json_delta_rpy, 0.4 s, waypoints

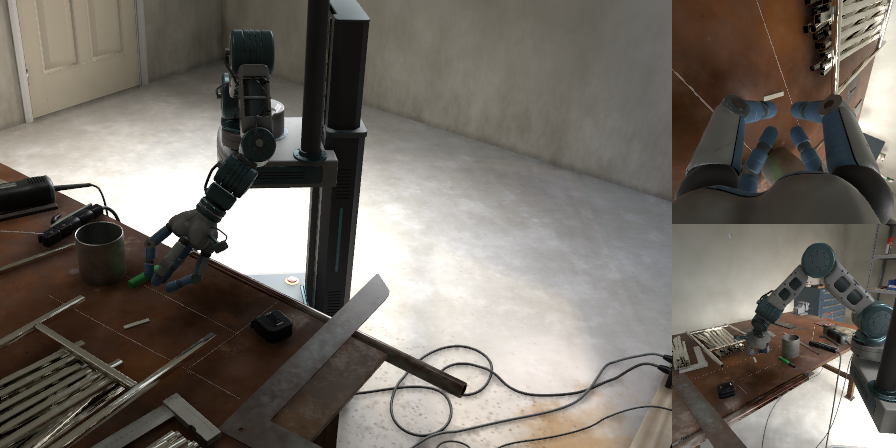R 314 613 103, 60 28 -75, 77 -42 47, 33, tips 0 -26 158, 25 0 157, 0 26 158, -26 0 157. Camera 235 1926 1002, -18 -84 -50, -98 17 7

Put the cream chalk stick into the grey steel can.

{"arm": {"position": {"x": 39.7, "y": 15.3, "z": -57.1}, "rotation": {"roll": -0.1, "pitch": -0.8, "yaw": 1.2}, "grip": 0.21, "thumb": {"thumb_x": 0.0, "thumb_y": -0.4, "thumb_z": 0.3}, "index": {"index_x": 0.7, "index_y": 0.0, "index_z": 0.5}, "middle": {"middle_x": 0.0, "middle_y": 0.9, "middle_z": 0.3}, "ring": {"ring_x": -1.3, "ring_y": 0.0, "ring_z": 0.5}}}
